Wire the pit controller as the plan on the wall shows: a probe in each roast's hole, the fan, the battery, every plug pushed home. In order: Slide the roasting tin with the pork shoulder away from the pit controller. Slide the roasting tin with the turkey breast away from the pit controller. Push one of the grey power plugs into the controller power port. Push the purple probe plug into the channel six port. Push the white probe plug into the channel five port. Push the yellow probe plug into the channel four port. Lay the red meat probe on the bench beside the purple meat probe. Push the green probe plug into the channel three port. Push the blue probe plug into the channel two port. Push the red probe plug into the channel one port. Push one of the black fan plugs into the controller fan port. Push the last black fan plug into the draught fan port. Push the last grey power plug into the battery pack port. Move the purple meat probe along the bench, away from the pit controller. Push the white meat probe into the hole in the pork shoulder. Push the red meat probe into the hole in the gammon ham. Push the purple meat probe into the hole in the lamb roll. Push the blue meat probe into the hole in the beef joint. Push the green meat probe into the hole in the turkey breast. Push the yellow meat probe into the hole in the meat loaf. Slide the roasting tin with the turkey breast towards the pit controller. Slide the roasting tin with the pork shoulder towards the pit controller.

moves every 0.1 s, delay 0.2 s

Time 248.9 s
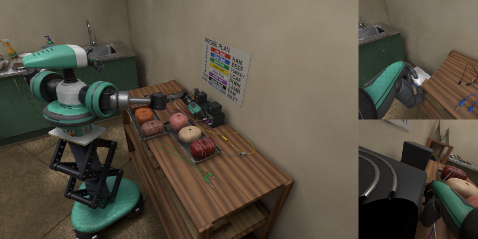C535 R540722572541591498543479412000t515536605i518557608m506546561r490544555l477542549e470659524 L346667662559581494496496400011t517472606i517434608m506456574r490460566l479461560e245651599

hold
R493500495
R486500492t503513494i503488493
R481500489t502516491i503486491
R481500489t501519488i504484489
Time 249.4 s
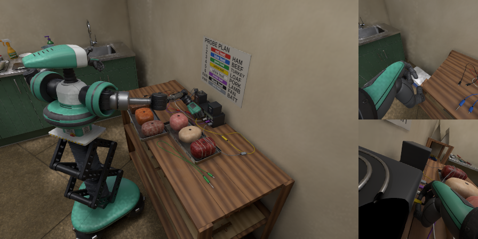C535 R538722571541591499543479412001t517535606i518557608m506546562r490543556l478542550e470658521 L346667662559581494496496400011t517472606i517434608m506456574r490460566l479461560e245651599

R488498493t502520487i504482487
hold
Rt502515491i503486491m500500499r499501499
Rt501511494i502489494
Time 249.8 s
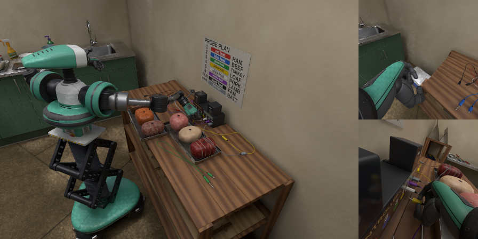C535 R533722567541591499543479412000t516536606i519557608m506546562r490543556l478542550e471657516 L346666662559581494496496400011t517472606i517434608m506456574r490460566l479461560e245651599

hold
Rm500500501
hold
R500499501
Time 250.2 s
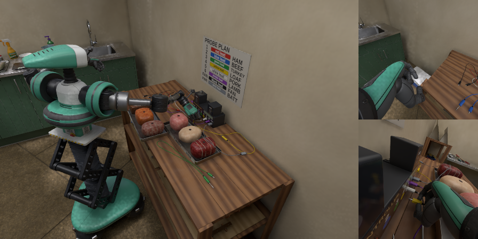C535 R533722568541591498543479412001t515536606i518557608m506546562r489544555l478542550e471657516 L346667662559581494496496400011t517472606i517434608m506456574r490460566l479461560e245651599

hold
hold
hold
R502499501500503500500
R504500502500505500500t501512493r500499500
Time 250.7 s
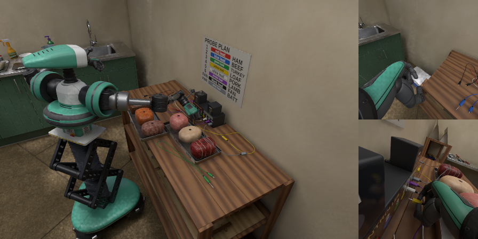C535 R533722568541591498543479412001t515536606i518557608m506546562r489544555l478542550e471657516 L346667662559581494496496400011t517472606i517434608m506456574r490460566l479461560e245651599

R506500504500505500500
R506500504
hold
hold
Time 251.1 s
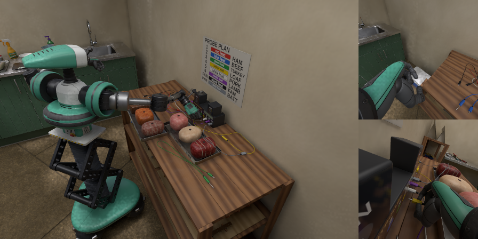C535 R535722569540591496538479410001t515536606i518557608m506546562r490543556l478542550e470659521 L346667662559581494496496400011t517472606i517434608m506456574r490460566l479461560e245651599

hold
R502499500500501499500
R504500501
R505500502
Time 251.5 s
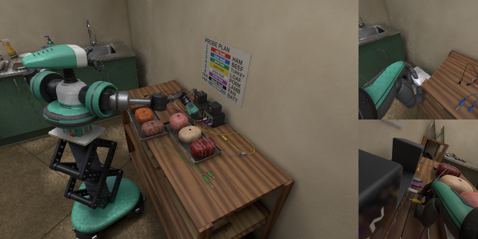C535 R535722569541591496538479410001t515536606i518557608m506546562r490543556l478542550e470659521 L346667662559581494496496400011t517472606i517434608m506456574r490460566l479461560e245651599

R506499503
R506498504
R506499504
R506499505t502514492i503486492
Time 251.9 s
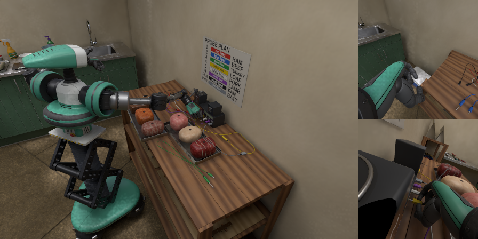C535 R538721570541591495537479410000t514536606i518557608m506546562r490543556l478542550e469659524 L346667662559581494496496400011t517472606i517434608m506456574r490460566l479461560e245651599

R506500506t503516490i503484490l500499500
R505499506t504519488i504482488
R504499507t505520486i504480485
R504500507t506522485i504478484
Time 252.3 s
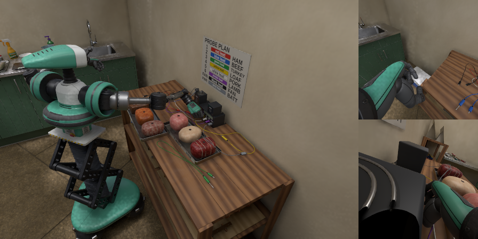C535 R539721571541591495537479409000t512537605i519558608m506546562r490543556l478542550e468660526 L346666662559581494496496400011t517472606i517434608m506456574r490460566l479461560e245651599

R504502507t507523484i505477482
R505502506
R505502505t508522485i505476482
R506501503
